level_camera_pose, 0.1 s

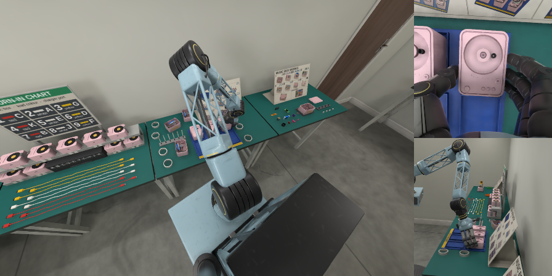R 157 850 786, -16 92 35, 92 2 38, 81, tips 0 -54 176, 30 50 178, 0 50 178, -30 50 178. Camera 1698, 0 80 60, 100 0 0
R539713446484592535592502538081t500500500i500500500m500500500r500500500

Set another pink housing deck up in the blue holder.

R539712446484592535593502538089t500494500i500506500m500506500r500506500
